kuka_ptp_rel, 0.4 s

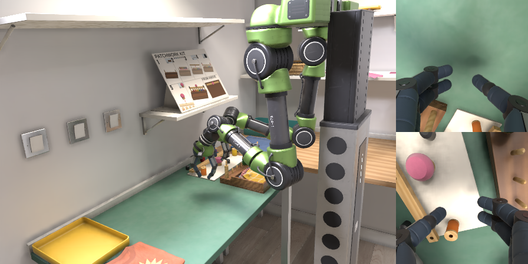R joints -24 -2 114 -24 -76 -145, 490 -87 94, 6 0 -100, -98 21 -6, 43, tips 0 -31 145, 12 30 146, -12 29 146. L joints -16 -16 131 -23 -81 -147, 399 174 113, 1 0 -100, 94 35 1, 27, tips 0 23 146, 12 -21 147, -12 -22 147. Torso joints 635. Base. Camera -361 1193 670, 58 -76 -28, -80 -59 -6

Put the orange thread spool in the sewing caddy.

R: PTP_REL {A1 -3.78, A2 6.00, A3 -8.68, A4 -3.15, A5 1.89, A6 4.98}
R: GRIP(43.3)
L: GRIP(26.8)
